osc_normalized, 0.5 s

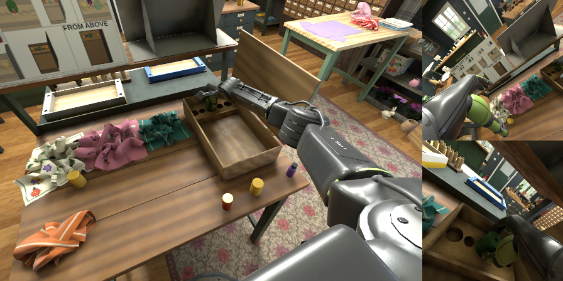R 742 -327 72, 27 -3 -96, 96 -10 27, 40, tips 16 18 125, 24 72 125, 7 73 125, -10 43 56, -22 42 51. L 553 64 557, 0 0 -100, -100 0 0, 96, tips 15 12 123, 21 -106 124, 4 -106 125, -13 -107 122, -28 -104 102. Base. Head -25 48. Camera 97 -20 607, 60 -29 -74, -42 -91 1

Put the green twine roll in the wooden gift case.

[0.000, 0.001, -0.076, 0.000, 0.000, 0.000, 0.48, 0.000, 0.000, 0.000, 0.000, 0.000, 0.000, 0.000, 0.000, 0.000, 0.000, 0.000, 0.000, 0.000, 0.000, 0.000, 0.000, 0.000, 0.000, 0.000, 0.000, 0.000, -1.00, 0.000, 0.000, 0.000, 0.000, 0.000, 0.000, 0.000, 0.000, 0.000, 0.000, 0.000, 0.000, 0.000, 0.000, 0.000, 0.000, 0.000, 0.000, 0.000, 0.000]
